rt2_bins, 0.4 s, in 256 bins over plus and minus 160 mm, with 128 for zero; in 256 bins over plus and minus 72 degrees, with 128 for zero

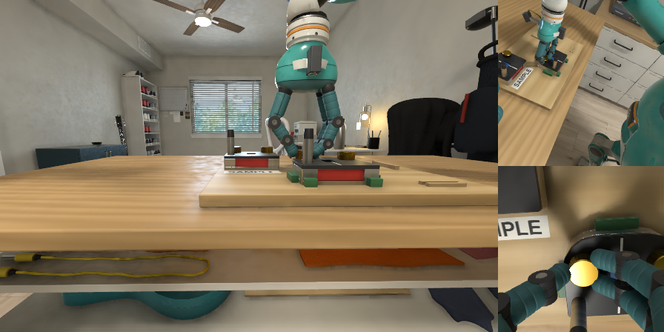R 502 -5 61, 0 -1 -100, 20 -98 1, 15, tips 0 -16 144, 12 16 146, -12 16 146. L 299 268 323, 29 -84 -46, -86 -44 27, 126, tips 0 75 145, 12 -74 147, -12 -74 147. Base. Camera 179 18 85, 97 19 -17, 19 -98 0

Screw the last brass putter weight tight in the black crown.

0 129 128 128 128 128 55 254 128 122 131 128 133 130 128 133 130 128 128 128 128 128 128 0 128 128 128 128 128 128 128 128 128 128 128 128
